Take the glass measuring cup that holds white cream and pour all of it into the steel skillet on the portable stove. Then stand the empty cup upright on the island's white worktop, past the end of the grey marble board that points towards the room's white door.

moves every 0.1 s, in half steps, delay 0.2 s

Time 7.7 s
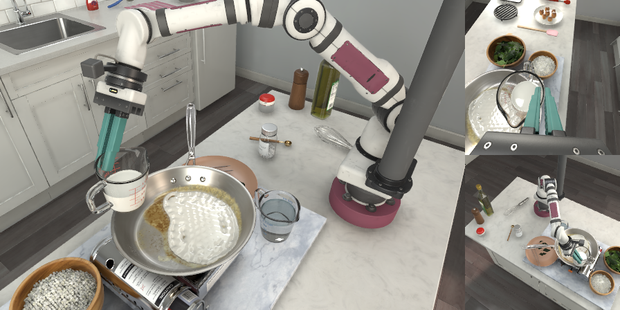C539 R445598359474581448410500544007

R521490487505474520500
R525490487503474520500
R527492487501472522500
R527492487501472522500
R527492489501474520500
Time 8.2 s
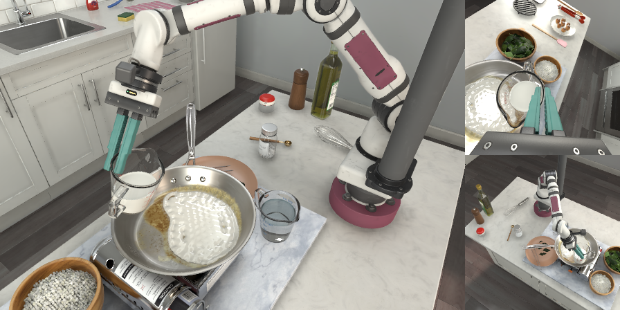C539 R451596355471578445404478520007

R526492491499478518500
R522494491499482514500
R516496495498488508500
R510496497498492504500
hold
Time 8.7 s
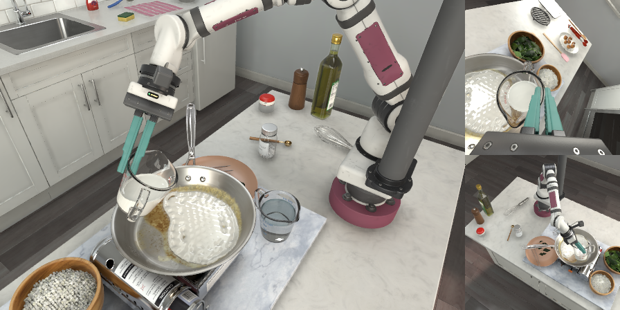C539 R457595352469573439408461500007

hold
hold
hold
hold
hold
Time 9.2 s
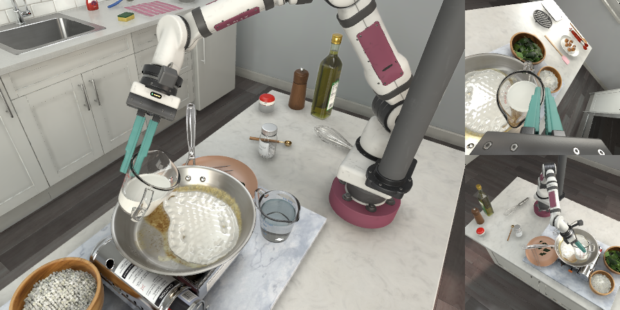C539 R458595352470572438408460498007

hold
hold
R500502500500500502500
R502506500500500506500
R504510500499500510500
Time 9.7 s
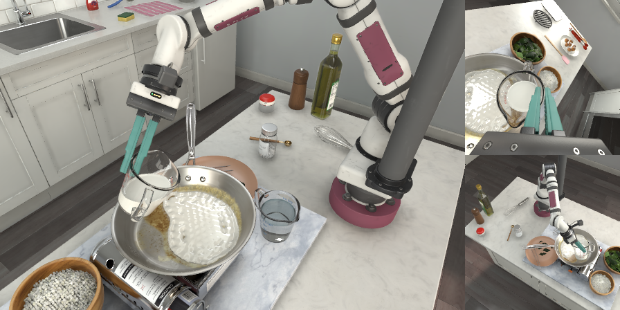C539 R458595352469572438408460498007

R504514500497500514500
R506520502497500516500
R506520502499498516500
R506516502499498514500
R506514502499500514500
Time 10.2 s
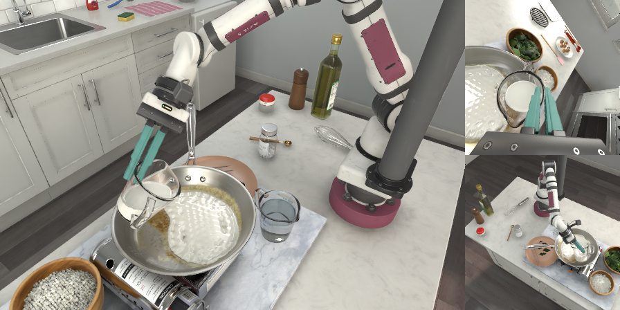C539 R459599352460566437415448499007

R506508502499500510500
R506502502498500506500
R504500502500500506500
R502498500500500508500
R502498500498500508500
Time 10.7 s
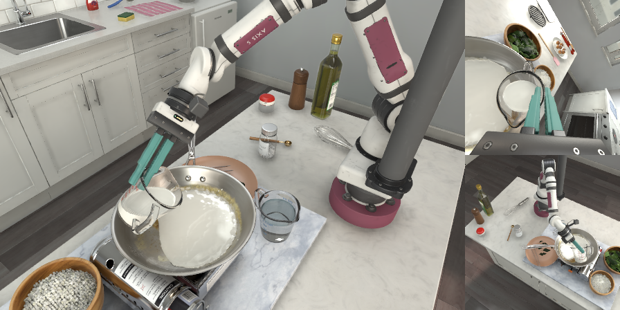C539 R460602352453561436421439500007

R504498500498500506500
R504498500498498506500
R504498500498498506500
R502498502498500506500
R502498502498500508500
